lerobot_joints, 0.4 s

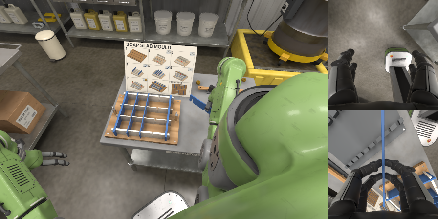R joints 49 -28 81 63 112 156 -40, 322 -473 148, -1 0 -100, -25 97 0, 0, tips 18 -6 146, 18 7 146, -18 7 146, -18 -7 146. L joints 10 -18 72 58 119 149 -161, 477 268 128, 0 0 -100, 0 -100 0, 126, tips 18 74 147, 18 -74 147, -18 -74 147, -18 74 147. Torso joints 743. Base. Head -33 55. Camera 93 -40 771, 48 -31 -82, -55 -84 0
{"right_j1.pos": 48.7, "right_j2.pos": -28.3, "right_j3.pos": 80.9, "right_j4.pos": 63.2, "right_j5.pos": 112.4, "right_j6.pos": 156.4, "right_j7.pos": -40.4, "right_grip.pos": 0, "right_thumb_x.pos": 18.4, "right_thumb_y.pos": -6.4, "right_thumb_z.pos": 145.8, "right_index_x.pos": 18.4, "right_index_y.pos": 7.4, "right_index_z.pos": 146.3, "right_middle_x.pos": -18.4, "right_middle_y.pos": 6.9, "right_middle_z.pos": 146.1, "right_ring_x.pos": -18.4, "right_ring_y.pos": -6.9, "right_ring_z.pos": 145.7, "left_j1.pos": 10.1, "left_j2.pos": -17.6, "left_j3.pos": 72.5, "left_j4.pos": 58.2, "left_j5.pos": 119.0, "left_j6.pos": 148.9, "left_j7.pos": -161.0, "left_grip.pos": 100, "left_thumb_x.pos": 18.4, "left_thumb_y.pos": 74.0, "left_thumb_z.pos": 146.6, "left_index_x.pos": 18.4, "left_index_y.pos": -74.1, "left_index_z.pos": 146.5, "left_middle_x.pos": -18.4, "left_middle_y.pos": -74.1, "left_middle_z.pos": 146.5, "left_ring_x.pos": -18.4, "left_ring_y.pos": 74.1, "left_ring_z.pos": 146.5, "t1.pos": 743.2, "forward.pos": 0.0, "left.pos": 0.0, "turn_left.pos": 0.0, "pan.pos": -33.2, "tilt.pos": 55.2}

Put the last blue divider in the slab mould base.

{"right_j1.pos": 35.5, "right_j2.pos": -21.7, "right_j3.pos": 73.3, "right_j4.pos": 66.4, "right_j5.pos": 106.6, "right_j6.pos": 163.5, "right_j7.pos": -16.1, "right_grip.pos": 0, "right_thumb_x.pos": 18.3, "right_thumb_y.pos": 25.6, "right_thumb_z.pos": 123.0, "right_index_x.pos": 18.4, "right_index_y.pos": -37.5, "right_index_z.pos": 109.1, "right_middle_x.pos": -18.4, "right_middle_y.pos": -37.0, "right_middle_z.pos": 110.2, "right_ring_x.pos": -18.4, "right_ring_y.pos": 35.4, "right_ring_z.pos": 110.5, "left_j1.pos": 10.1, "left_j2.pos": -17.7, "left_j3.pos": 72.5, "left_j4.pos": 58.2, "left_j5.pos": 119.0, "left_j6.pos": 148.9, "left_j7.pos": -161.1, "left_grip.pos": 100, "left_thumb_x.pos": 18.4, "left_thumb_y.pos": 74.0, "left_thumb_z.pos": 146.6, "left_index_x.pos": 18.4, "left_index_y.pos": -74.1, "left_index_z.pos": 146.5, "left_middle_x.pos": -18.4, "left_middle_y.pos": -74.1, "left_middle_z.pos": 146.5, "left_ring_x.pos": -18.4, "left_ring_y.pos": 74.1, "left_ring_z.pos": 146.5, "t1.pos": 743.2, "forward.pos": -0.1, "left.pos": 0.0, "turn_left.pos": 0.0, "pan.pos": -33.2, "tilt.pos": 55.2}
